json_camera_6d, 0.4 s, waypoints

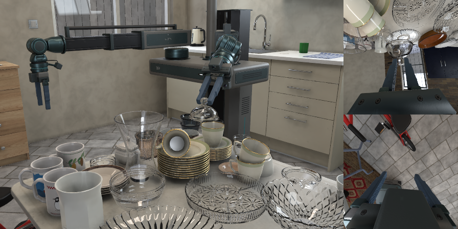R -530 -42 1338, 1 96 27, -65 -20 74, 80. L 90 -40 866, -36 71 -60, 90 10 -43, 20. Camera 1192, -1 -96 -27
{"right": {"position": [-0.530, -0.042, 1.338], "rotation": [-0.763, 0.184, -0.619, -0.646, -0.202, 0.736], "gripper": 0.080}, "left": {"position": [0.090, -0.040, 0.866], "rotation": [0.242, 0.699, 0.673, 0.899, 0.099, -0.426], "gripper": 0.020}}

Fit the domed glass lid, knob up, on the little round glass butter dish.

{"right": {"position": [-0.530, -0.042, 1.338], "rotation": [-0.763, 0.183, -0.619, -0.646, -0.202, 0.736], "gripper": 0.080}, "left": {"position": [-0.049, -0.062, 0.906], "rotation": [0.170, 0.732, 0.660, 0.944, 0.070, -0.322], "gripper": 0.012}}
